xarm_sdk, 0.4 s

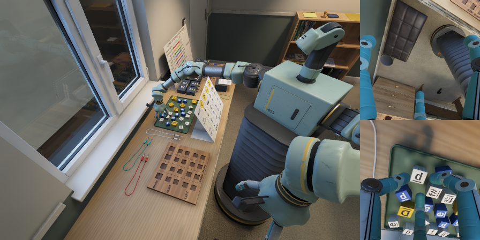R 386 -688 865, 2 -4 -100, -94 -35 -1, 37, tips 0 -27 146, 22 13 146, -23 13 146. L 560 208 1352, 0 0 -100, 0 -100 0, 142, tips 0 82 147, 71 -41 147, -71 -41 147. Base. Camera 776 196 1820, -37 -58 -73, -81 59 -6
right.set_servo_cartesian([386.5, -687.8, 865.4, -179.6, -2.7, -69.8])
right.set_gripper_position(220)
right.move_thumb(0.0, -26.8, 146.2)
right.move_index(22.3, 13.0, 146.0)
right.move_middle(-22.7, 13.4, 145.9)
left.set_servo_cartesian([559.6, 208.3, 1351.9, -179.9, 0.1, 0.0])
left.set_gripper_position(850)
left.move_thumb(0.0, 82.0, 146.6)
left.move_index(71.1, -41.1, 146.5)
left.move_middle(-71.1, -41.1, 146.5)
base.move(0.0, 0.0, 0.0)

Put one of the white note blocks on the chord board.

right.set_servo_cartesian([385.6, -688.2, 827.4, -179.5, -2.9, -69.7])
right.set_gripper_position(238)
right.move_thumb(0.0, -27.3, 146.3)
right.move_index(24.6, 14.0, 146.8)
right.move_middle(-23.6, 14.0, 146.0)
left.set_servo_cartesian([559.5, 208.3, 1351.9, -180.0, 0.0, 0.0])
base.move(0.0, 0.1, 0.0)
